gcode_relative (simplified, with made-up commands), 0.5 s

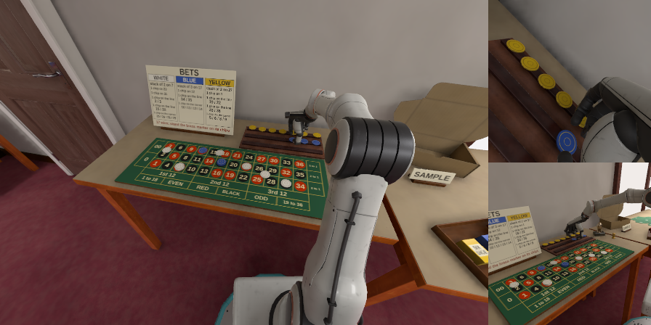R 768 -109 30, 1 0 -100, 100 4 1, 29, tips 23 31 155, 23 101 157, 9 62 106, -14 57 94, -30 56 85. Base. Camera 25 155 565, 73 -1 -69, -2 -100 0

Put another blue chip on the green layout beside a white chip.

G91 G1 X-0.1 Y0.1 Z-12.5 A0.0 B0.0 C0.0 S28.3
